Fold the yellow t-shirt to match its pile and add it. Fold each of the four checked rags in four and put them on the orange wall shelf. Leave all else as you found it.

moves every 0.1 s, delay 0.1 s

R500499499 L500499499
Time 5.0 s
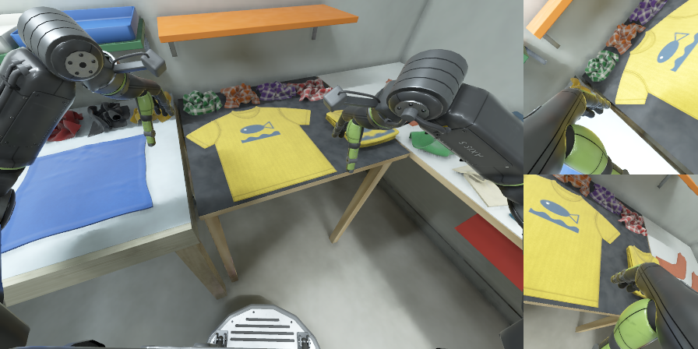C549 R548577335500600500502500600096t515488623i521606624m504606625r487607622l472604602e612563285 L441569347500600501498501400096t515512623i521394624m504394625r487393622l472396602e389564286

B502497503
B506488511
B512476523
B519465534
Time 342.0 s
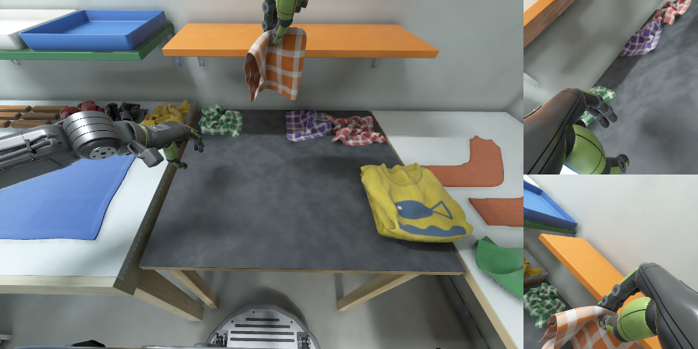C549 R507520357485586549473449582000t513536625i525550626m507553626r490543556l478542551e590497278 L454591344513597522450526418045t515484624i523423625m507424625r490460566l479461560e375549267

R508472523511511502500
R507475525511511503500
R505479526511512503500e482495505
R504484527511511503500e479497507
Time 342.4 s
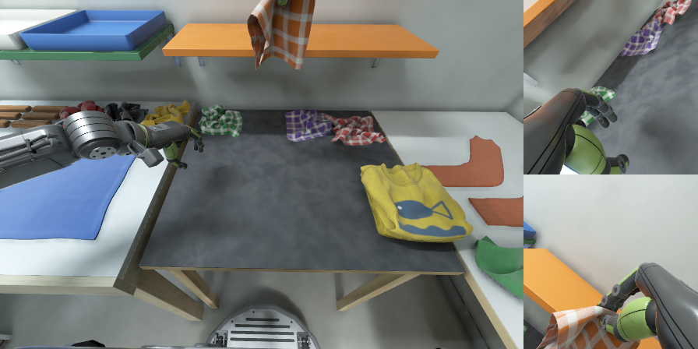C549 R510509368491577564488436576000t513536625i525550626m507553626r490543556l478542551e584495280 L454591344513597522450526418045t515484624i523423625m507424625r490460566l479461560e375549267

R503490529510509502500e481502511
R503495532509507501500e482507515
R503497535507505501500e482509517
R502498537506504500500t504524491e481512518
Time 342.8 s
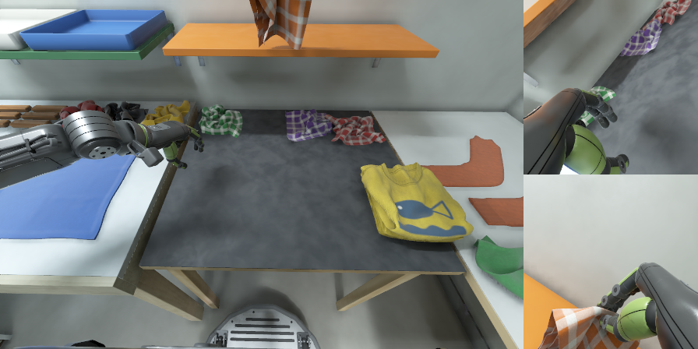C549 R511506381497568573497427568000t513536625i525550626m507553626r490543556l478542551e576496285 L454591344513597522450526418045t515484624i523423625m507424625r490460566l479461560e375549267

R502498538506503500500e479513518
R502499538507503500500e478515518
R502498536507503500500e477516518
R502500534506503500500e476518517
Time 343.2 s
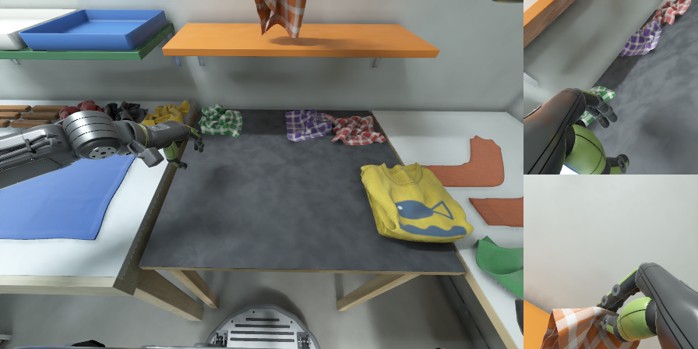C549 R511505400501561579500421561000t513536625i525550626m507553626r490543556l478542551e567503293 L454591344513597522450526418045t515484624i523423625m507424625r490460566l479461560e375549267

R502501532504502501500e476519516
R502503530503500501500e476519514
R503504528503500500500
R503506525
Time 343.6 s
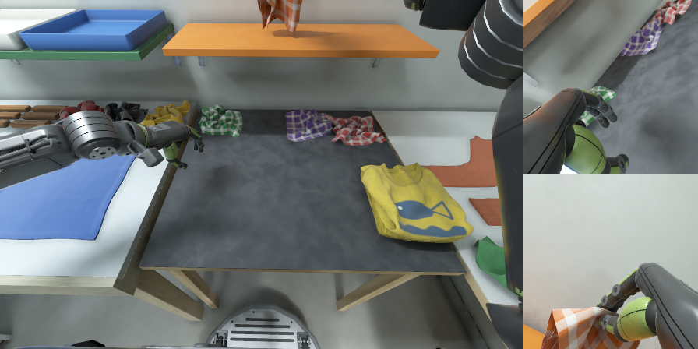C549 R511506414502557582501418557000t513536625i525550626m507553626r490543556l478542551e557510299 L454591344513597522450526418045t515484624i523423625m507424625r490460566l479461560e375549267

R502505520502500500500
R501504513
R501502505
R502500500
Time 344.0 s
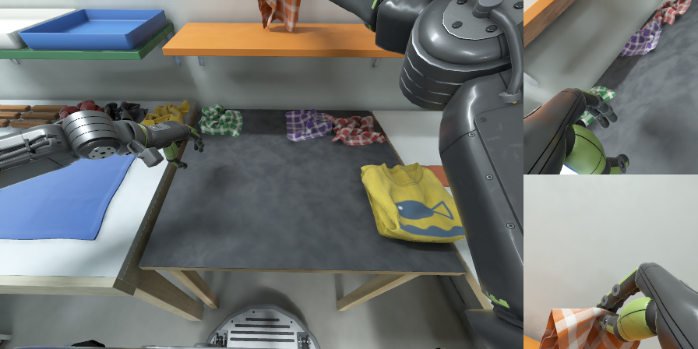C549 R511508420502556583501417556000t513536625i525550626m507553626r490543556l478542551e550517302 L454591344513597522450526418045t515484624i523423625m507424625r490460566l479461560e375549267

hold
hold
hold
hold
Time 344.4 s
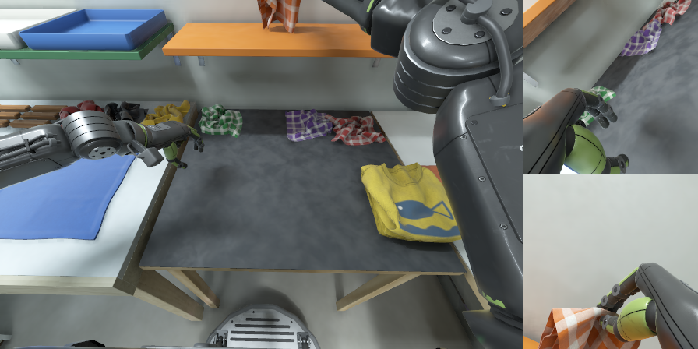C549 R511508420502556583501417556000t513536625i525550626m507553626r490543556l478542551e550517302 L454591344513597522450526418045t515484624i523423625m507424625r490460566l479461560e375549267

hold
R501499497
hold
hold
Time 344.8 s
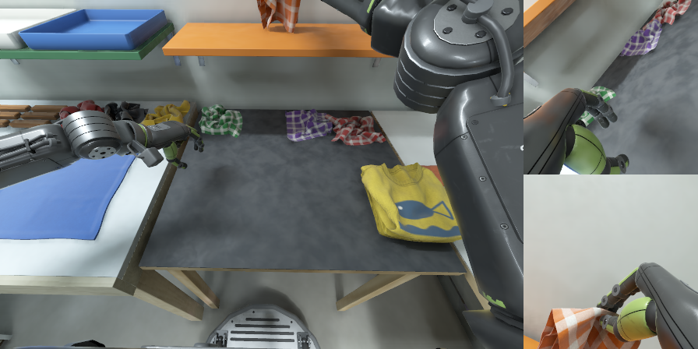C549 R511508420502556583501417556000t513536625i525550626m507553626r490543556l478542551e550517302 L454591344514597522450526418045t515484624i523423625m507424625r490460566l479461560e375549267

hold
hold
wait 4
R501499498 L501497499e501495501
L501494499e501491501
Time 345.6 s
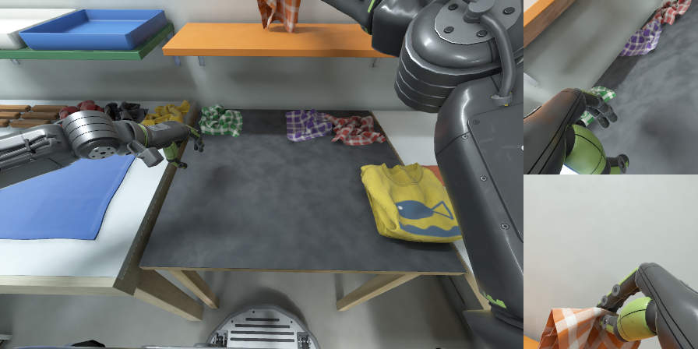C549 R511509420502556583501417556000t513536625i525550626m507553626r490543556l478542551e550517302 L454591344513597522450526418045t515484624i523423625m507424625r490460566l479461560e375549267

Re503497502 L501491499e500491501
Re505495503 L501489499e500491501
Re505491503 L501486499e500488501
Re505489502 L501484499e500485501
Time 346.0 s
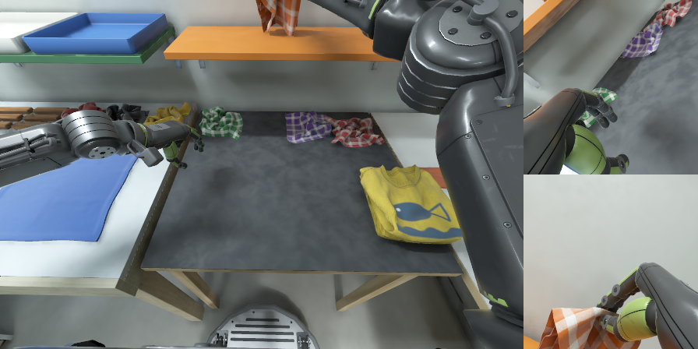C549 R511513420502556583501417556000t513536625i525550626m507553626r490543556l478542551e553518302 L454591344514597522450526418045t515484624i523423625m507424625r490460566l479461560e375548267

Re505489503 L501483499e500484501
Re505488503 L501481499e500482501
Re504487503 L501479499e500480501
Re504487503 L501478499e500479501
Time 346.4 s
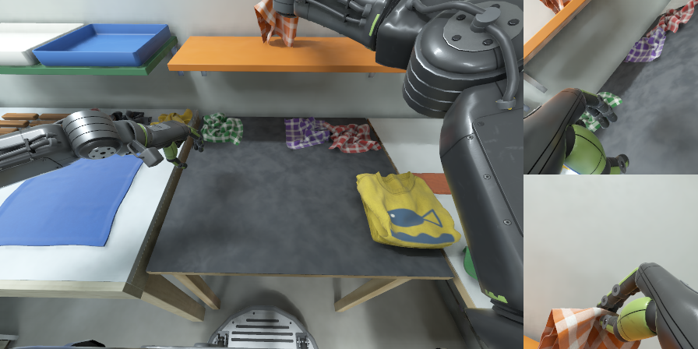C549 R511520420502556583501417556000t513536625i525550626m507553626r490543556l478542551e555519303 L454591344513597522450526418045t515484624i523423625m507424625r490460566l479461560e375547267

Re504488503 L501477499e500479501
Re503489504 L501477499e500479501
Re502489504 L501477499e500479501
Re502489503 L501478499e500480501
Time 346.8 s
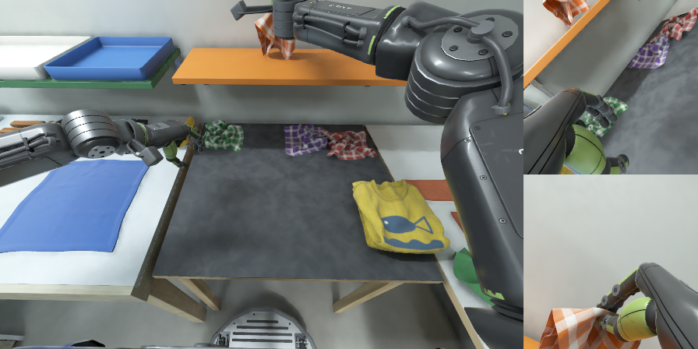C549 R511530420502556583501417556000t513536625i525550626m507553626r490543556l478542551e558523304 L454591344514597522450526418045t515484624i523423625m507424625r490460566l479461560e375548267

Re501489503 L501479498e500480501
Re500490503 L501480498e500481501
R501498498e500491503 L501482499e501482501
Re500492503 L501484499e501484501
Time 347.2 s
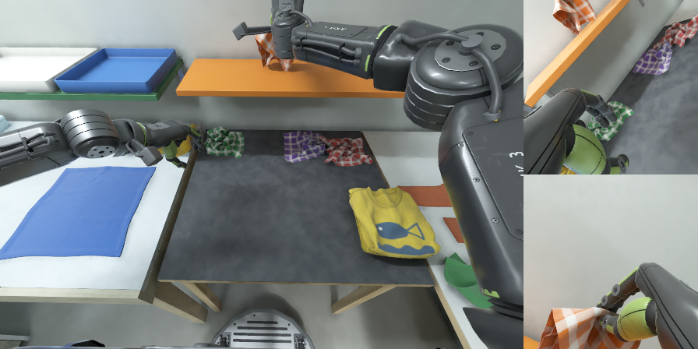C549 R511538420502556583501417556000t513536625i525550626m507553626r490543556l478542551e559526305 L454591344513597522450526418045t515484624i523423625m507424625r490460566l479461560e375548266

Re499494503 L501486499e501486501
Re499496502 L501488499e501490501
L501492498e501492501
R501497498e498499501 L501494498e501496501
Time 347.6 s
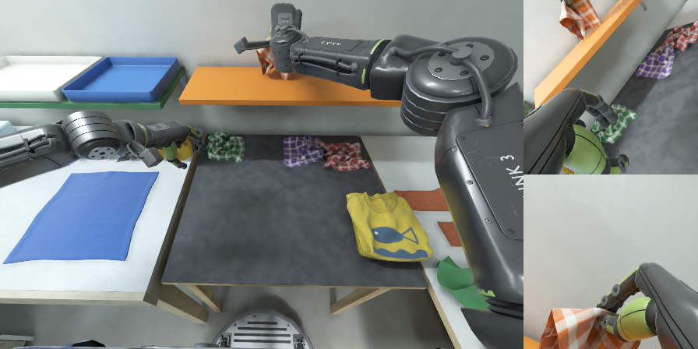C549 R511543420502556583501417556000t513536625i525550626m507553626r490543556l478542551e559528306 L454591344514597522450526418045t515484624i523423625m507424625r490460566l479461560e375548266

Re497500501
hold
hold
R502498498
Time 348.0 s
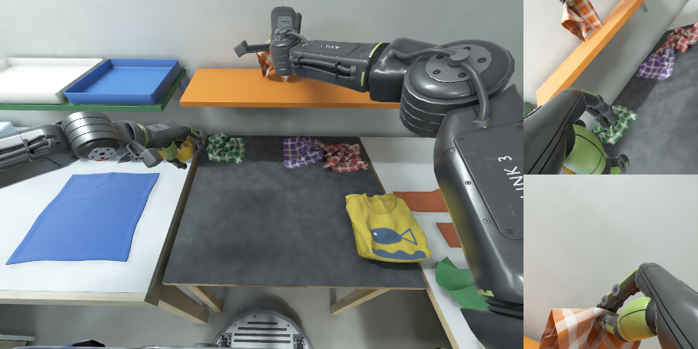C549 R511543420502556583501417556000t513536625i525550626m507553626r490543556l478542551e559529306 L454591344514597522450526418045t515484624i523423625m507424625r490460566l479461560e375548266

hold
hold
hold
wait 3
R501496496497500500500 L501500498
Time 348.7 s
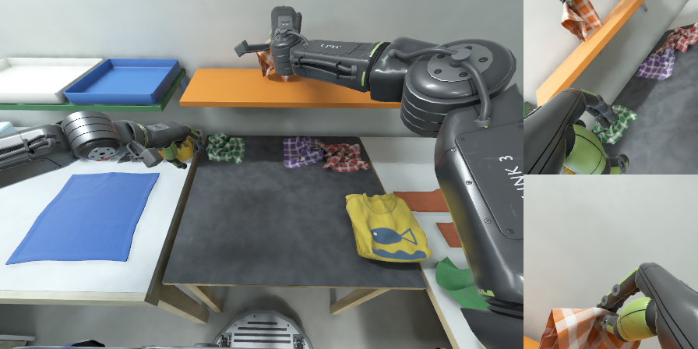C549 R511543420502556583501417556000t513536625i525550626m507553626r490543556l478542551e560529306 L454591344514597522450526418045t515484624i523423625m507424625r490460566l479461560e375548266

R501492493493500501500 L501502496
R501488489489500501500 L501504493
R501487485486500500500 L501506491
R500487483484500500500 L501507490
